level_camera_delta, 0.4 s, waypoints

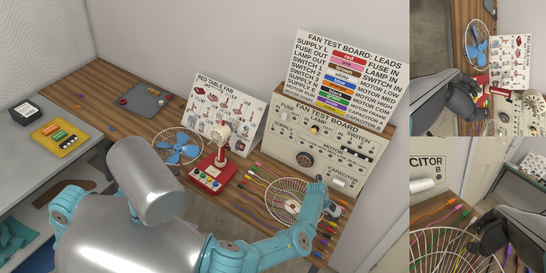R 544 1239 771, -4 95 31, 89 17 -42, 29, tips 15 24 124, 21 69 125, 4 68 126. L -96 1129 897, 95 -20 25, 2 -75 -66, 39, tips 15 -20 124, 21 -74 125, 4 -74 125. Base. Camera 1281, 2 71 70, 100 -2 0

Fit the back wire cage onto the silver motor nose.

R500500500500500500486t500506500i500492500m500491500 Lt500500500i500500500m500500500 B500500500
